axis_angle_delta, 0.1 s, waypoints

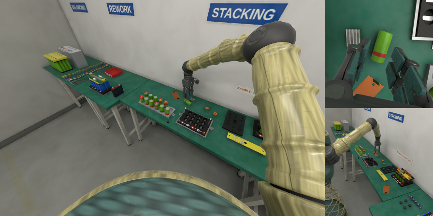R 886 -80 84, -14 -15 -98, -77 63 1, 41. Camera 131 14 644, 70 12 -70, 17 -99 0

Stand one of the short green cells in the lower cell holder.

position: 0.0 0.1 -0.3; rotation: -0.10 -0.99 0.02 0.3
